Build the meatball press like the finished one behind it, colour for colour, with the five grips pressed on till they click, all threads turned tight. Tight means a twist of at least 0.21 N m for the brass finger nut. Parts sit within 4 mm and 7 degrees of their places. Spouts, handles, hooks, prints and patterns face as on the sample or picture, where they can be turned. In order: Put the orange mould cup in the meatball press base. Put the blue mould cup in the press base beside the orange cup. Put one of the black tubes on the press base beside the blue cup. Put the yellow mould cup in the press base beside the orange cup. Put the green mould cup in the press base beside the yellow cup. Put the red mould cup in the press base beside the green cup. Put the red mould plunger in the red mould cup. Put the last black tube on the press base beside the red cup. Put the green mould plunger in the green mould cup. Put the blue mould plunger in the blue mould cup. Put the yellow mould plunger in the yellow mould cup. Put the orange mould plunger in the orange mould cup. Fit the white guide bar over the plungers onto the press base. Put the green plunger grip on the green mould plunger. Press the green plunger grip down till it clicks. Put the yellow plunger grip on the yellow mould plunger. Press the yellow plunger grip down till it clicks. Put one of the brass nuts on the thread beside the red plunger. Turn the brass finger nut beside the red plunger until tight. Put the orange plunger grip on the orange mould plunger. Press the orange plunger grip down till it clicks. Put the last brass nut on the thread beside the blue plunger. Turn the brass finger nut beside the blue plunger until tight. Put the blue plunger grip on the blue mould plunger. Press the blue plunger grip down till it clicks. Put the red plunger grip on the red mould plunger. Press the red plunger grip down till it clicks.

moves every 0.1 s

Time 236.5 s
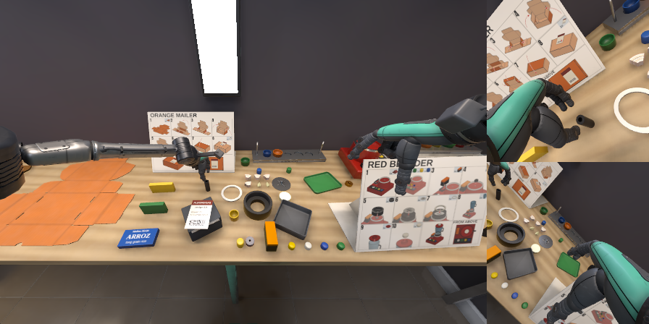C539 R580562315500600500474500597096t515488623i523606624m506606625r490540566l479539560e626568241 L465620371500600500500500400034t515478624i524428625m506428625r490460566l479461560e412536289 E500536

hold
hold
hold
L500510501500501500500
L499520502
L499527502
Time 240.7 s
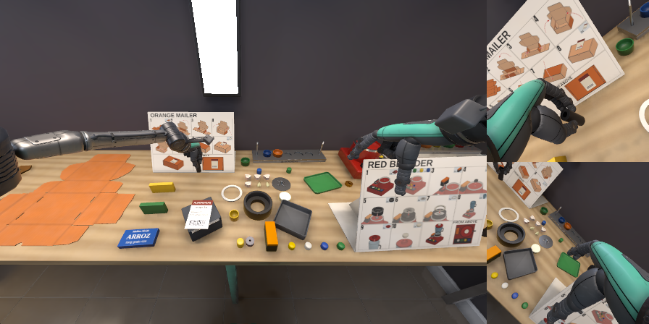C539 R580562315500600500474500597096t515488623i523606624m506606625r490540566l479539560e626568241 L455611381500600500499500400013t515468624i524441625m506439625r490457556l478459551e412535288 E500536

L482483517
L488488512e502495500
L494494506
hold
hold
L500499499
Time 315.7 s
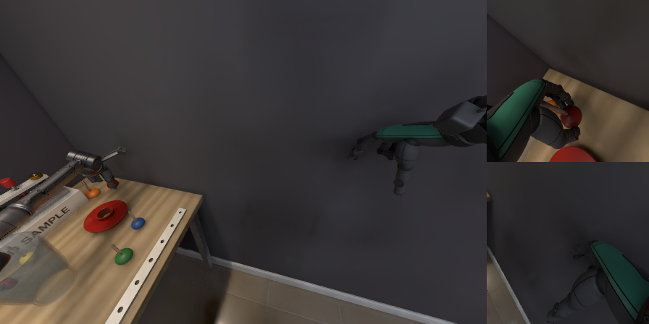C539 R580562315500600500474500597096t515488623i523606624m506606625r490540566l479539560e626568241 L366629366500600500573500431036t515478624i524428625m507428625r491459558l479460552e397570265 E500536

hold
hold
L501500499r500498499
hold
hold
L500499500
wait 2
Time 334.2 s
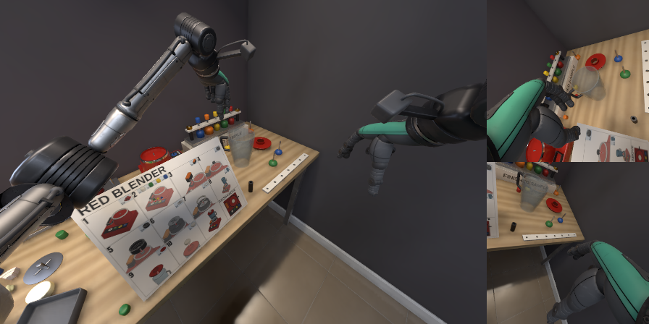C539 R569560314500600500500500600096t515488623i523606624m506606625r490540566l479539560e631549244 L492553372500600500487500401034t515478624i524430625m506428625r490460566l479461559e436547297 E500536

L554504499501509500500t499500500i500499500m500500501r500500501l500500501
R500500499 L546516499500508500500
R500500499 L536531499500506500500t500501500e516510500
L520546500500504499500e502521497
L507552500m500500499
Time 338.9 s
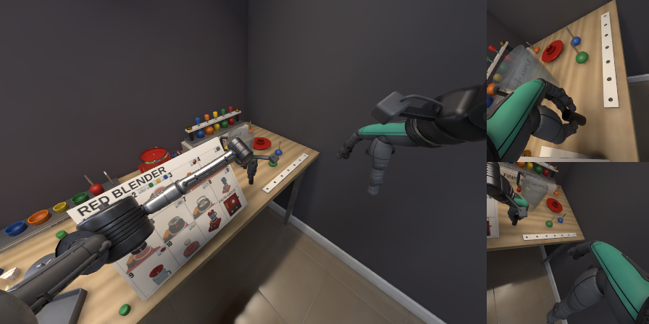C539 R569561314500600500500500600096t515488623i523606624m506606625r490540566l479539560e631549243 L513621371500600500475500403014t515468624i524440625m507439625r491460558l479460552e445576289 E500536

Lr499499499l500499499
hold
L499495503e498495504
L496486508r500498499e499490506
L490474514
L484462518
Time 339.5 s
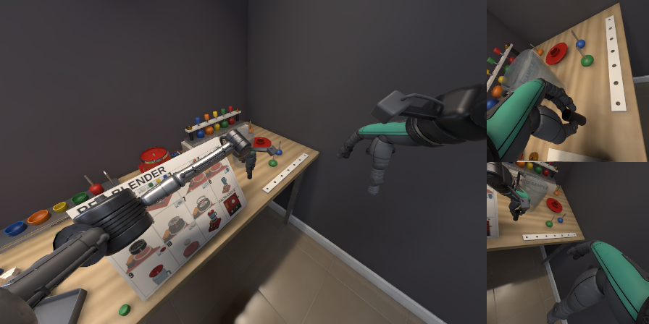C539 R569560314500600500500500600096t515488623i523606624m506606625r490540566l479539560e631549243 L511614375500600500475500403014t515468624i524440625m507439625r490457556l478459551e445572290 E500536

L479455520
L477450521
L476450521
L475450521
L476451520
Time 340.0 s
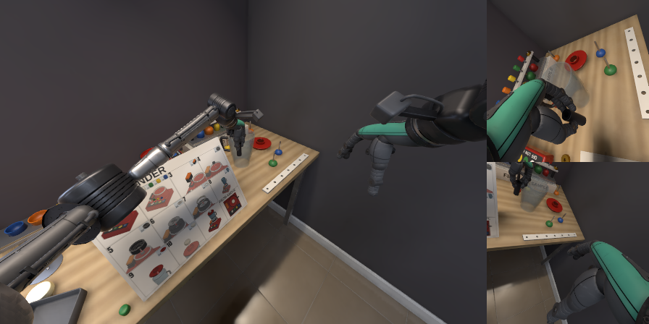C539 R569561314500600500500500600096t515488623i523606624m506606625r490540566l479539560e631549243 L499590385500600500475500403014t515468624i524440625m507439625r490457556l478459551e443561295 E500536

L477450520
L477451520
L477451520501500501500
L480457518
L485466515t501492498i499504499m499505498
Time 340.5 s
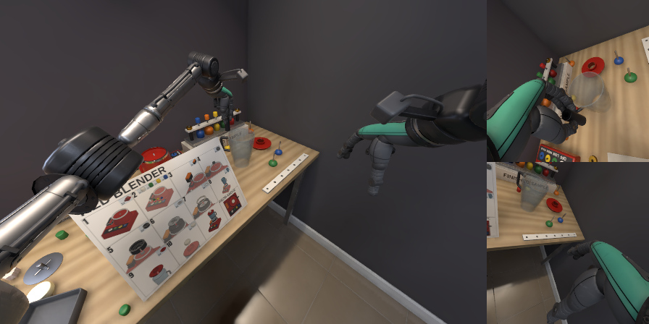C539 R569561314500600500500500600096t515488623i523606624m506606625r490540566l479539560e631549243 L488567395500600500475500403014t515468624i524440625m507439625r490457556l478459551e447544299 E500536

L491479510t501491498i499505499m499506498
L496490505500500500500
Lt501494498i499503499m500504498
hold
Lt500493498
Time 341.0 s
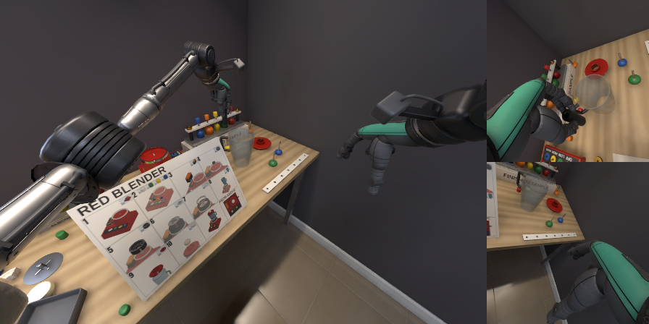C539 R569561314500600500500500600096t515488623i523606624m506606625r490540566l479539560e631549243 L487563397500600500475500403014t516469624i524440625m506440624r490457556l478459551e450538299 E500536

Lm500503499 B501501500
B506506500
B514517501
B522526502
B525530503
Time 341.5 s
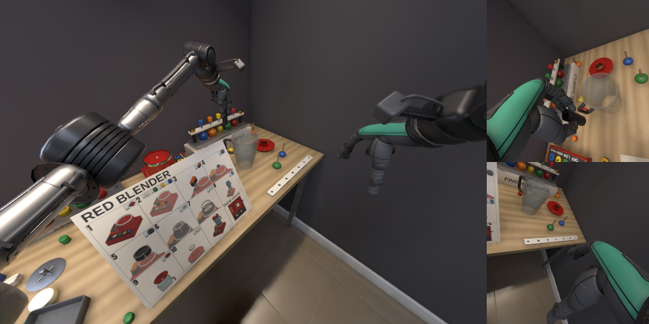C538 R568561314499600501500499600096t515488623i523606624m506606625r490540566l479539560e631549243 L487562397499600501475500403014t515469624i524440625m506440625r490457556l478459551e450539299 E500536

B521525502
B512515501
hold
hold
hold
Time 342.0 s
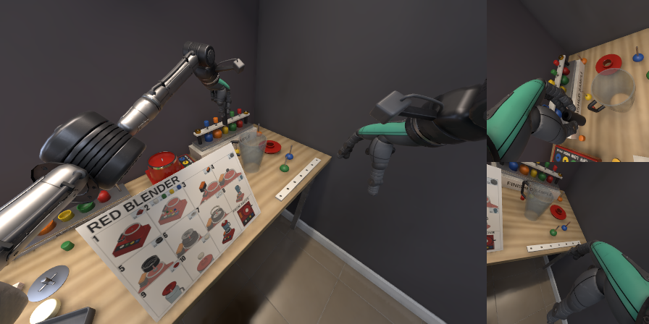C539 R569561314500600500500500600096t515488623i523606624m506606625r490540566l479539560e631549244 L487563397500600500475500403014t515469624i524440625m506440625r490457556l478459551e450538299 E500536

hold
hold
hold
hold
hold
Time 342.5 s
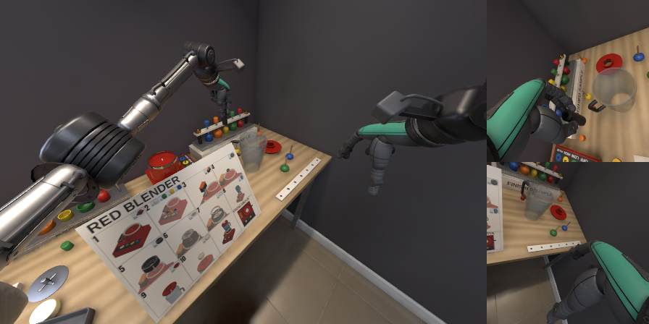C539 R569561314500600500500500600096t515488623i523606624m506606625r490540566l479539560e631549243 L487563397500600500475500403014t515469624i524440625m506440625r490457556l478459551e450538299 E500536

hold
hold
L487500498500498500500
L474501494500495500500
L458501489500492500500
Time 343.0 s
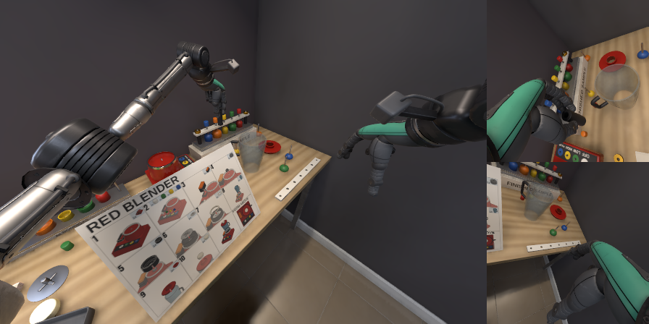C539 R569561314500600500500500600096t515488623i523606624m506606625r490540566l479539560e631549243 L481563396499600501479500402014t515469624i524440625m506440625r490457556l478459551e445541299 E500536

L451499486500491500500
L445499485500489500500
L445499484499489499500t500492498m500505498
L444500485499489500500t500490497i500504499
L444499485499489500500
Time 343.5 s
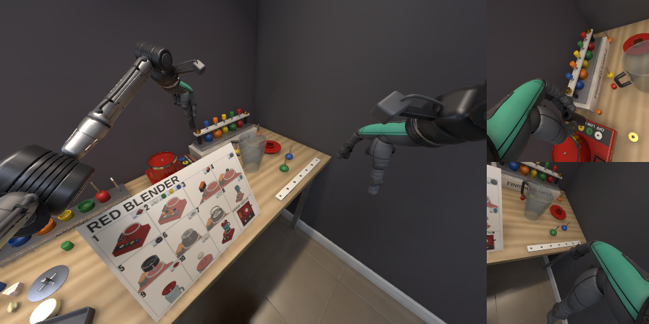C539 R569561314500600500500500600096t515488623i523606624m506606625r490540566l479539560e631549243 L454563388499600500497500400013t515468624i524440625m506440625r490457556l478459551e425549294 E500536

L444500485500489500500m499506497e464505483
L444500484500489500500t500494499i499502500m499504498
L444500484499489500500m500504498
L444499484499489500500
L444499485500489500500t500493498
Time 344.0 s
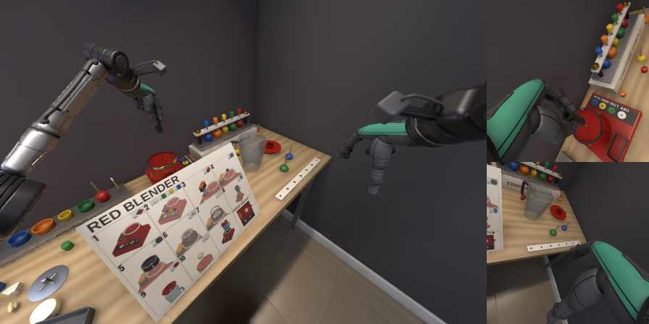C539 R569561314500600500500500600096t515488623i523606624m506606625r490540566l479539560e631549243 L426563380500600500516500401014t515469624i524440626m506440624r490457556l478459551e409552285 E500536

L444501485500489500500
L445505485500489500500
L446512485499490500500
L451522487500491500500
L456532488500491501500
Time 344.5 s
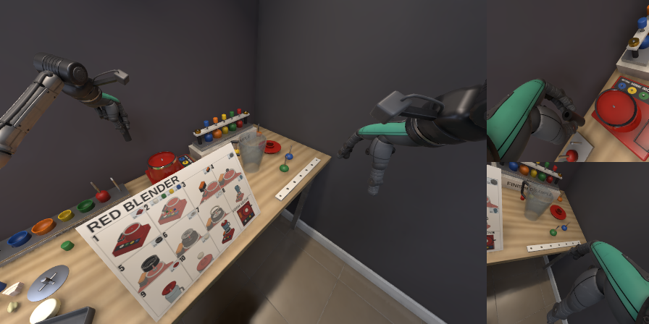C539 R569561314500600500500500600096t515488623i523606624m506606625r490540566l479539560e631549243 L400569373500600500533500406014t515469624i524440626m506440625r490457556l478459551e398554275 E500536

L460538489500492501500e483509477
L461540489499492500500e485507478
L461542489500492500500
L461542490500492500500
L462540490500493500500
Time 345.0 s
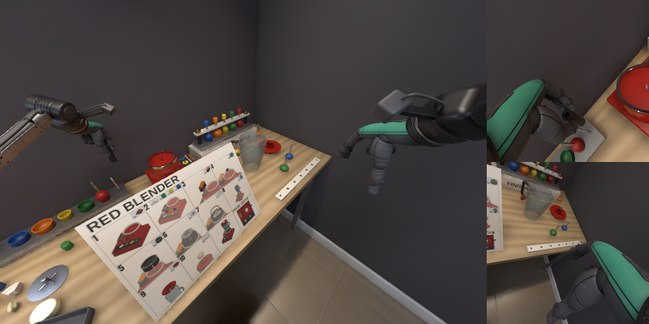C539 R569560314500600500500500600096t515488623i523606624m506606625r490540566l479539560e631549244 L382587368500600500545500411014t515469624i524440626m506440625r490457556l478459551e391558264 E500536

L465537490500493500500
L472530492500495501500
L480522495500496501500
L490511498
L497504499
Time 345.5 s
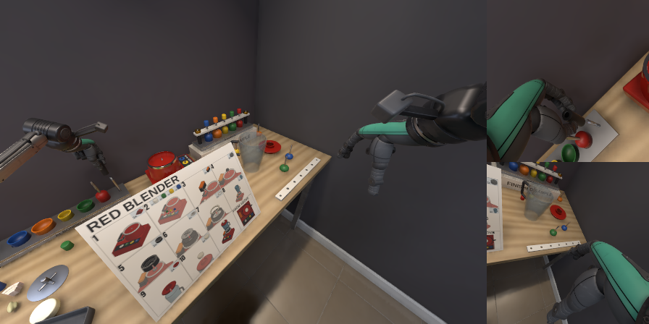C539 R569560314500600500500500600096t515488623i523606624m506606625r490540566l479539560e631549244 L369601365499600500552500415014t515469624i524440626m506440625r490457556l478459551e389561260 E500536

hold
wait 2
L500505501502500498500
L499510502503500496500
L499512502
L500510501
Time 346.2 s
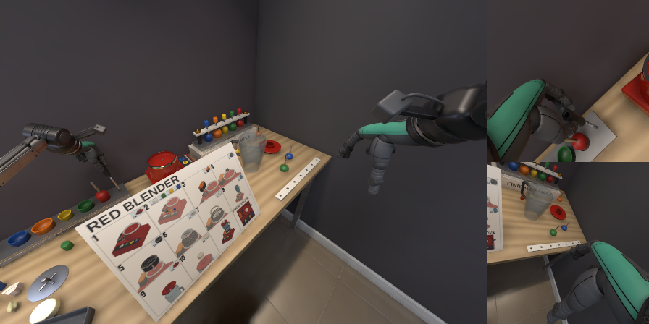C539 R569560314500600500500500600096t515488623i523606624m506606625r490540566l479539560e631549244 L369604366502600502552501415014t515469624i524440626m506440625r490457556l478459551e389562259 E500536

L501507501500500499500
hold
hold
hold
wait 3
L499499500
